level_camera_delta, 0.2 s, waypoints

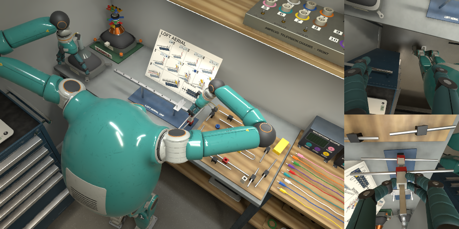R 170 1045 861, -31 93 19, -56 -2 -83, 15, tips 0 -16 145, 12 15 146, -12 16 146. L -403 853 935, 0 100 0, 89 0 -46, 126, tips 0 75 145, 12 -74 147, -12 -74 147. Base. Camera 1186, 5 78 62, 100 -6 0

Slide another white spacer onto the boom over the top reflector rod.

R500524500501500501485t500512496i500490497m500490496 L500500500 B500500500
